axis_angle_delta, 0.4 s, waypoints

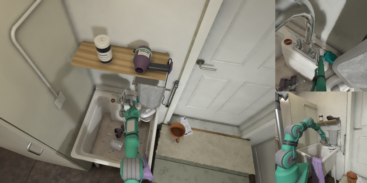R 519 685 387, 42 57 -71, 90 -16 41, 40. Camera 155 113 1661, 30 43 -85, 83 -55 1

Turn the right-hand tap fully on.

position: -0.3 0.0 -0.1; rotation: -0.93 -0.02 0.38 0.1
